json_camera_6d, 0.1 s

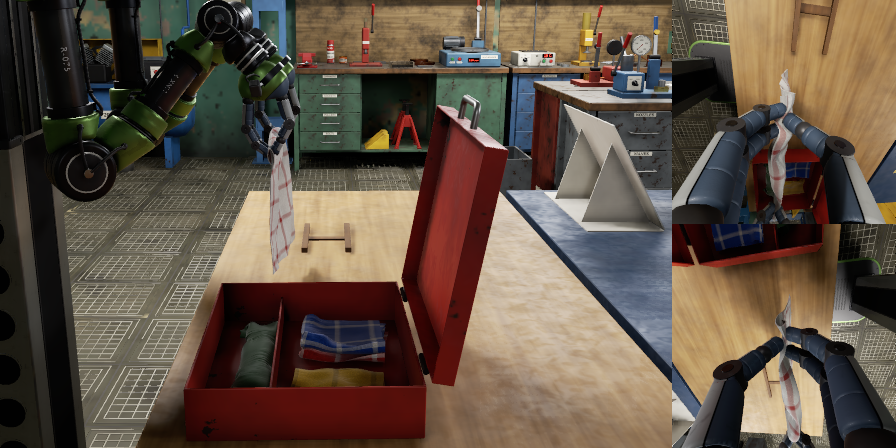R -121 -143 1454, 9 96 26, -100 8 3, 0, tips 0 -9 146, 12 8 147, -12 7 148. L -119 -197 1649, 9 96 27, 100 -8 -3, 0, tips 0 7 145, 12 -6 147, -12 -4 147. Base. Camera 545, 0 -96 -27
{"right": {"position": [-0.121, -0.143, 1.454], "rotation": [-0.007, 0.265, -0.964, -0.996, 0.085, 0.030], "gripper": 0.000, "thumb": [0.000, -0.009, 0.146], "index": [0.012, 0.008, 0.147], "middle": [-0.012, 0.007, 0.148]}, "left": {"position": [-0.119, -0.197, 1.649], "rotation": [0.009, -0.268, 0.963, 0.996, -0.083, -0.033], "gripper": 0.000, "thumb": [0.000, 0.007, 0.145], "index": [0.012, -0.006, 0.147], "middle": [-0.012, -0.004, 0.147]}, "base": [0.000, 0.000, 0.000]}

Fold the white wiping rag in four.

{"right": {"position": [-0.121, -0.143, 1.454], "rotation": [-0.007, 0.265, -0.964, -0.996, 0.085, 0.030], "gripper": 0.000, "thumb": [0.000, 0.011, 0.137], "index": [0.012, -0.006, 0.141], "middle": [-0.012, -0.009, 0.141]}, "left": {"position": [-0.119, -0.197, 1.649], "rotation": [0.009, -0.268, 0.963, 0.996, -0.083, -0.033], "gripper": 0.000, "thumb": [0.000, -0.009, 0.137], "index": [0.012, 0.008, 0.140], "middle": [-0.012, 0.009, 0.140]}, "base": [0.000, 0.000, 0.000]}
